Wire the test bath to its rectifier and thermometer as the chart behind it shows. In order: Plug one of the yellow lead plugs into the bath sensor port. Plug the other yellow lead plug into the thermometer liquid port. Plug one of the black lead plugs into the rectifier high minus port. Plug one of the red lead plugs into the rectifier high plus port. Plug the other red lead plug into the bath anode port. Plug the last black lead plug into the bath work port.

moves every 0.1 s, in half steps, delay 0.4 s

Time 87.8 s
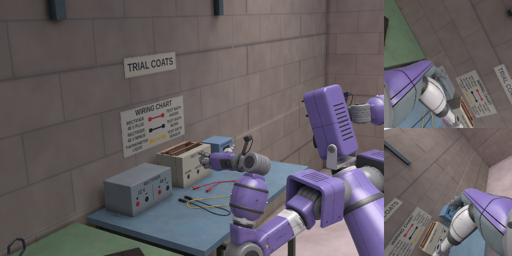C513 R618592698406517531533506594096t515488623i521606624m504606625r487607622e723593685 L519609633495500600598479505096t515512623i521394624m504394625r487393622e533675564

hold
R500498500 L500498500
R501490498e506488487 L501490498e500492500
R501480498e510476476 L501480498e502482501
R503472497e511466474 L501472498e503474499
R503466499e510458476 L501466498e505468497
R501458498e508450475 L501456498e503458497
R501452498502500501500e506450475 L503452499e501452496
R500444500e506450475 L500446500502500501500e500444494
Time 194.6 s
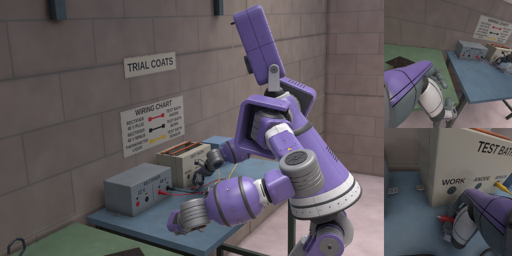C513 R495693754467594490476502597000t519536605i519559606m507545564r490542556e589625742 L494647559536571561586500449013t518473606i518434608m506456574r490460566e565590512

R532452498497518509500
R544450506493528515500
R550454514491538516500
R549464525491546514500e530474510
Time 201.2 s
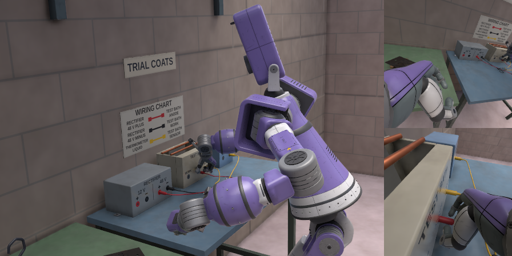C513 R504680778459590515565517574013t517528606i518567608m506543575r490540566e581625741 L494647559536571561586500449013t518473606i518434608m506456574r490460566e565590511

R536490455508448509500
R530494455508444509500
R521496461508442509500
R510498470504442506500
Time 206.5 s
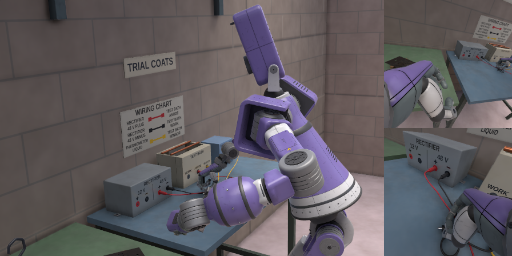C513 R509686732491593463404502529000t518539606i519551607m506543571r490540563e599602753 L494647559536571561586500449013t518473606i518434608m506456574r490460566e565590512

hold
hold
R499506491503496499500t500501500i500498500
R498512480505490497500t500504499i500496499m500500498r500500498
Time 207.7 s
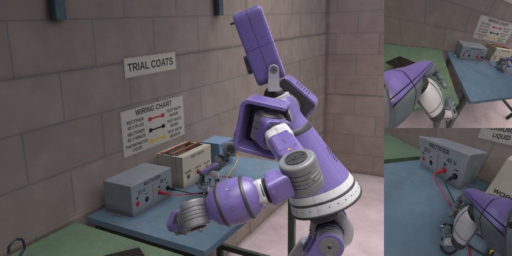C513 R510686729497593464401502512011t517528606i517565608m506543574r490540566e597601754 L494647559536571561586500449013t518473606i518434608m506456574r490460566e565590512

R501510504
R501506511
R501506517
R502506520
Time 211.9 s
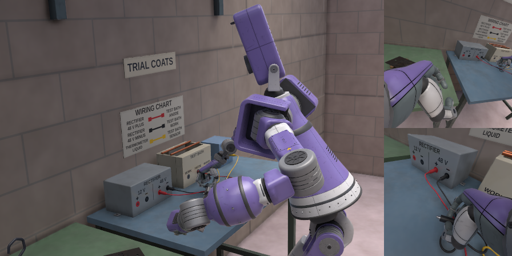C513 R509683735494593463404504526001t517536606i520559608m506545562r490544555e598598754 L494647559536571561586500449013t518473606i518434608m506456574r490460566e565590511

R501488515494558500500t502515491i503485491
R504494514496558499500t502517490i499484490
R505498510496558499500t504519488i497484490
R506500508496558499500i502483489
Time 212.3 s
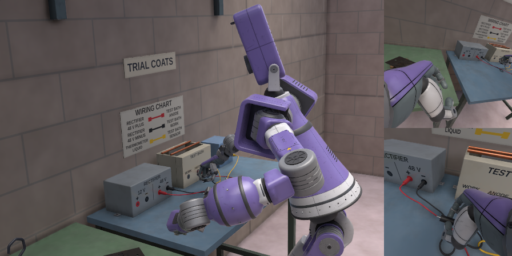C513 R509678738478590462422507562001t518536606i520559608m506545563r490544556e603598754 L494647559536571561586500449013t518473606i518434608m506456574r490460566e565590511

R505500510496558499500
R504502512496558499500
R502504513497558497500
R497506516496558494500
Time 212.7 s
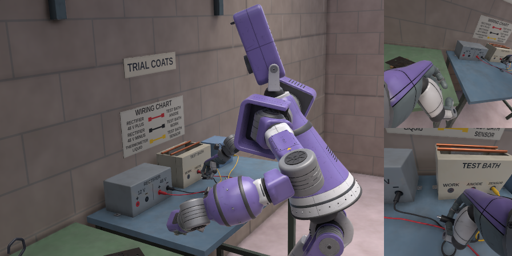C513 R509676741464589471455510588000t516536606i519558607m506545563r490544556e604601753 L494647559536571561586500449013t518473606i518434608m506456574r490460566e565590511

R489508522496556492500
R482510523495556490500e441546480
R479512527495554490500e435540479
R478512528495550490500e436536477
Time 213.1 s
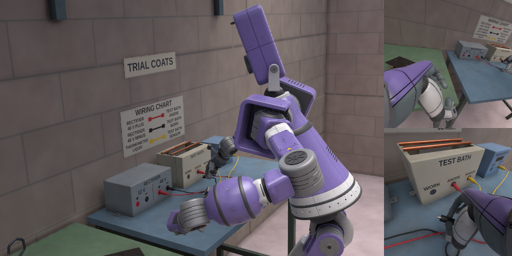C513 R509677745456589486496514599000t517536606i519558607m506545563r490544556e600609750 L494647559536571561586500449013t518473606i518434608m506456574r490460566e565590511

R477514526494542492500t503514492i502487492e440528478
R475512523494532494500t503512494i501489494
R475510519496522494500t502508496i501492496m500500499r500500499
R478510516497512495500
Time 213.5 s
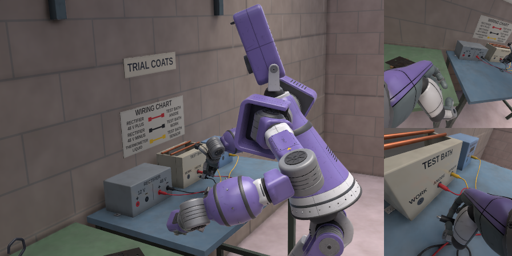C513 R505679751459591500537516591000t517536606i519558607m506545563r490544556e589618746 L494647559536571561586500449013t518473606i518434608m506456574r490460566e565590511

R481506513499506497500
R489504509r500500501
R494502504
hold
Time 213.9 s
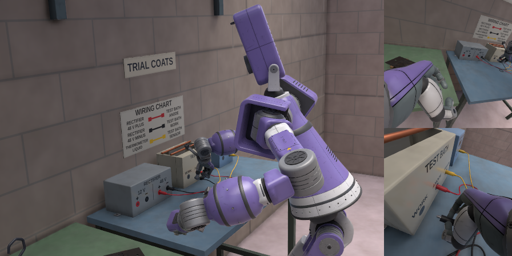C513 R500682756464593505557518580001t517536606i518558608m506545562r490544555e577623742 L494647559536571561586500449013t518473606i518434608m506456574r490460566e565590511

hold
R498500499
R494500504
R491500509
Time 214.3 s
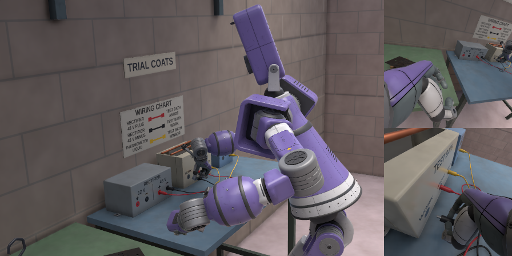C513 R498682757465594505558518579001t517536606i518558608m506545562r490544556e574624740 L494647559536571561586500449013t518473606i518434608m506456574r490460566e565590511

R485500512
R484500511500498500500
R486498510
R489498509
R492500506
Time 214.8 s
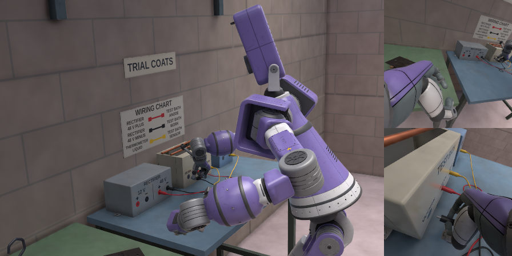C513 R497683759465594505558518579001t517536606i518558608m506545562r490544556e573624740 L494647559536571561586500449013t518473606i518434608m506456574r490460566e565590511

R494502504
R495500503
R495500503
Rt501511495i502490494m500500501
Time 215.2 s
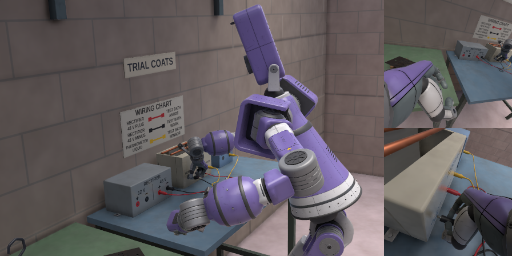C513 R494682761465594505558518580001t517536606i518558608m506545562r490544556e570623739 L494647559536571561586500449013t518473606i518434608m506456574r490460566e565590511

Rt502512494i503488493
Rt502514492i503486491
Rt503516491i502485490
R494498500500500500500t503517490i500483489
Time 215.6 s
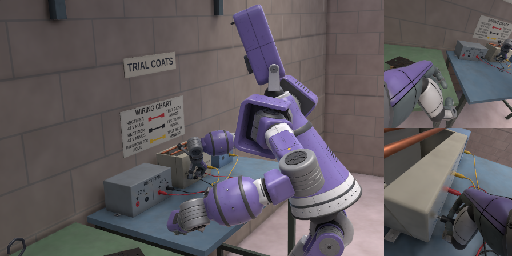C513 R493683761465594505558517580001t517536606i518559608m506545562r490544556e569624739 L494647559536571561586500449013t518473606i518434608m506456574r490460566e565590511

Rt504518489i503482488
R497498501501500503500
R497498503504500506500
R495500503508502509500
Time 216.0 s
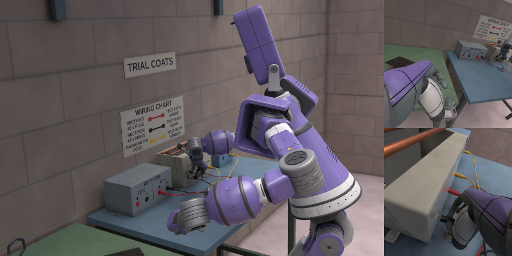C513 R493683761465594505558518580000t516537605i519558607m506545563r490544556e569624739 L494647559536571561586500449013t518473606i518434608m506456574r490460566e565590512

R494500504511504512500
R492498506509504511500
R489496507506504508500
R487496508
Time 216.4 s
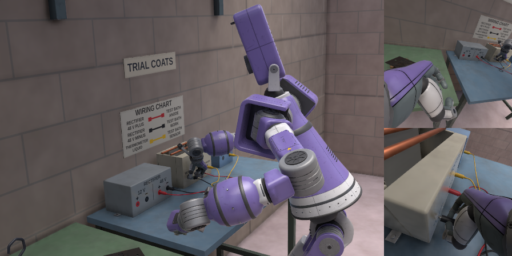C513 R493682761463593507558517580000t516537605i518558607m506545563r490544556e570624739 L494647559536571561586500449013t518473606i518434608m506456574r490460566e565590511

R487496506501504503500
R487494506500504500500
hold
hold
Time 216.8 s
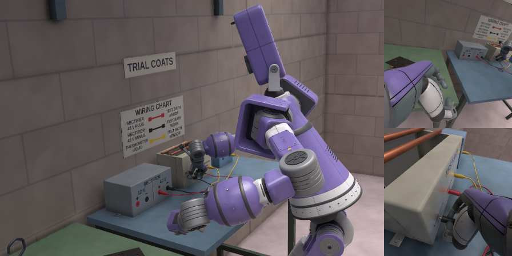C513 R492683762458590512559517579000t515537605i518559607m506545563r490544556e571625738 L494647559536571561586500449013t518473606i518434608m506456574r490460566e565590511

hold
hold
R490496505499504502500
R488496504499506502500
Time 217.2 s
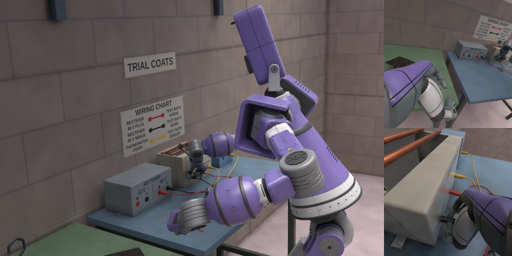C513 R491682762458590513561517578000t515537605i518559607m506545563r490544556e570625738 L494647559536571561586500449013t518473606i518434608m506456574r490460566e565590511

R485496506500508500500
R483496507500510500500
R482496509500508500500
hold
R489498507501494503500
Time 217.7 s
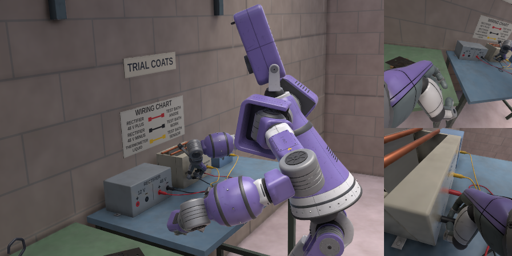C513 R491682762458590514562517576000t515537605i518559607m506545563r490544556e569625737 L494647559536571561586500449013t518473606i518434608m506456574r490460566e565590511

R496500505501486503500
R499502502501484503500e520492515
R501502503501486503500
R499502502
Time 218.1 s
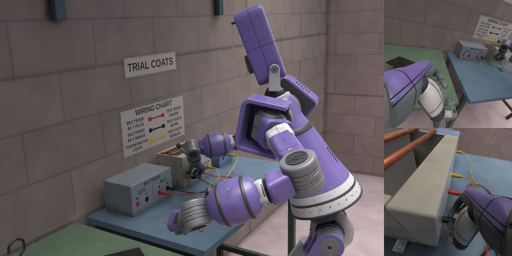C513 R490682763460590516567517573000t513537605i518559607m506545563r490544556e566626736 L494647559536571561586500449013t518473606i518434608m506456574r490460566e565590511

Rt505519489
hold
hold
Rt502510495i502490495
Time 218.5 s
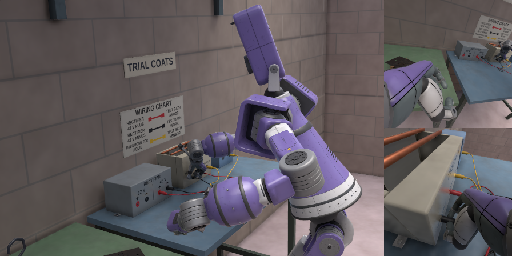C513 R491682762457589513559517579000t515537605i518559607m506545563r490544556e570625739 L494647559536571561586500449013t518473606i518434608m506456574r490460566e565590512

Rt501500500i500499500
Rt500499500i500501500
Rt500498500i500501500
Rt500498501i500502500
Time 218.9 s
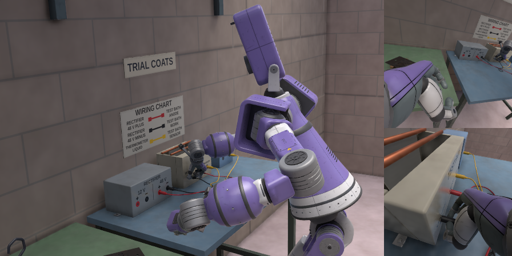C513 R491682762457589512558517579000t515537605i518559607m506545563r490544556e570624739 L494647559536571561586500449013t518473606i518434608m506456574r490460566e565590512

Rt501497500
Rt501493501i499506499m500499504r500498504
Rt502494501i499505500m500498507r500499505
Rt502496500m500498507r500499505
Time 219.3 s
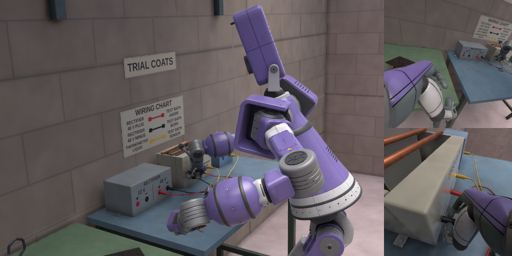C513 R491682763457589512558517580004t514534605i518561608m506545563r490544556e570624739 L494648559536571561586500449013t518473606i518434608m506456574r490460566e565590512

Rm500500506r500499505
Rt501500500m500500505
Rm500500503r500498504
R503500499m500500503
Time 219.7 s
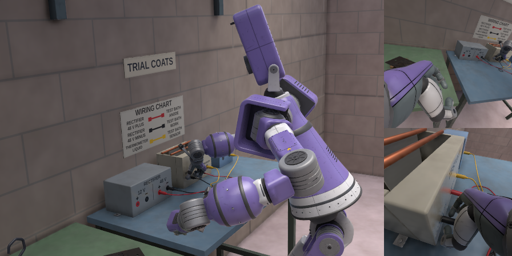C513 R491682763457589512558517580012t516528607i517566607m506543568r490542560e570624739 L494647559536571561586500449013t518473606i518434608m506456574r490460566e565590512

R503498497m500501503
R509490492m500501503
R516478489
R527468482505498504500m500501500
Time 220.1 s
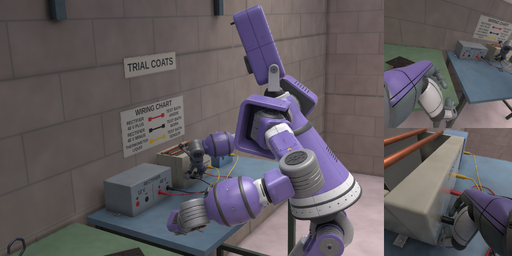C513 R491682762457589512558517580012t517527606i517567608m506543572r490540565e570624739 L494647559536571561586500449013t518473606i518434608m506456574r490460566e565590512

R541460471510494508500m500500499
R554454463517486512500
R564448460526478517500
R562446459528472518500e581458529
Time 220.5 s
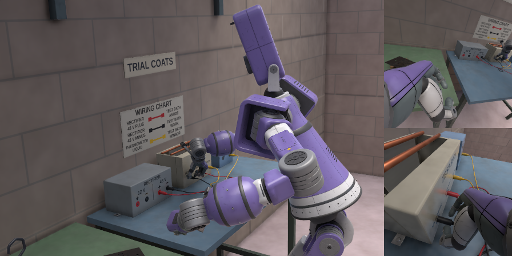C513 R493679761456589513558517580013t517527606i517567608m506544575r490540566e573624740 L494647559536571561586500449013t518473606i518434608m506456574r490460566e565590512

R555448461525468513500
R544460470519472506500
R530474480510480501500
R516484489504488499500
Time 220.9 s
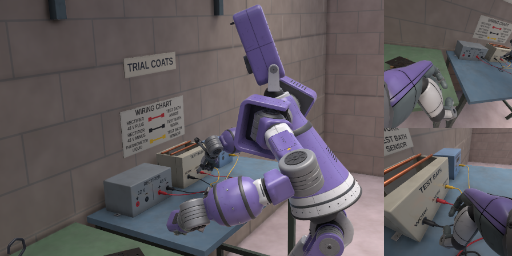C513 R505668753445581520546510588013t517527606i517567608m506544574r490540566e587621745 L494647559536571561586500449013t518473606i518434608m506456574r490460566e565590512

R506494496
hold
R500500500
hold
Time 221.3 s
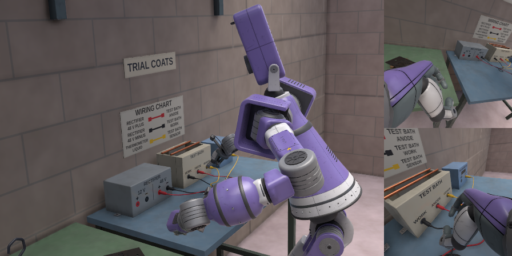C513 R513660747438576518529501596013t517527606i517567608m506544574r490540566e599612749 L494647559536571561586500449013t518473606i518434608m506456574r490460566e565590511

hold
hold
hold
hold
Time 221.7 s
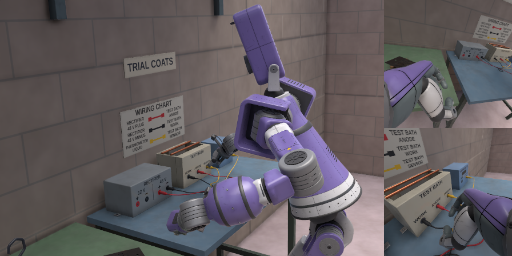C513 R514660747438577518528500596013t517527606i517567608m506544574r490540566e599611750 L494647559536571561586500449013t518473606i518434608m506456574r490460566e565590511

hold
hold
hold
hold
